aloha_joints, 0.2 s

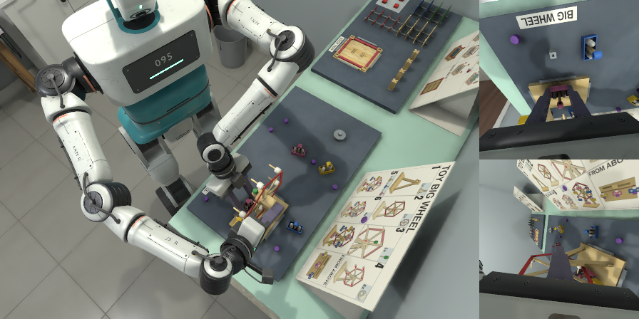R joints 74 14 -64 42 -58 83 7, 570 28 186, -22 84 -50, 12 -48 -87, 0. L joints 102 2 -119 99 -107 69 -63, 474 0 56, 41 11 -91, -25 97 0, 43. Torso joints 362. Base. Camera 744 -178 972, -39 24 -89, 60 80 -5
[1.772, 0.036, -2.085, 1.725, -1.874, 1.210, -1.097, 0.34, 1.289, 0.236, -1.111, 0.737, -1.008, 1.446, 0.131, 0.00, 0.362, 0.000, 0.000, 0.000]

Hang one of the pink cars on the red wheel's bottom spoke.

[1.794, 0.050, -2.072, 1.749, -1.858, 1.221, -1.100, 0.26, 1.289, 0.236, -1.111, 0.737, -1.008, 1.447, 0.131, 0.00, 0.362, 0.000, 0.000, 0.000]
